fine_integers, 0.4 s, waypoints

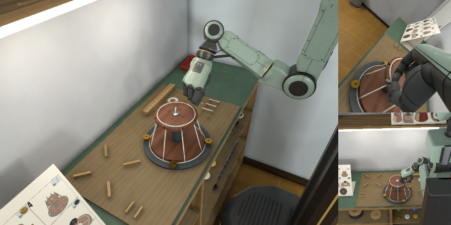R 426 146 198, 6 2 -100, 1 100 2, 0, tips 22 46 128, 26 62 131, 8 54 76, -14 51 68. Base. Camera 105 840 779, 42 -65 -63, -86 -51 -5
42609,14615,19770,211,30838,271,0,2225,4596,12842,2605,6223,13055,824,5351,7603,-1356,5077,6799,0,0,0

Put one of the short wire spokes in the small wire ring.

43504,21426,18856,35,30900,41,39,2243,5048,12598,2605,5825,12803,823,5302,7662,-1354,5070,6837,-3,-2,4
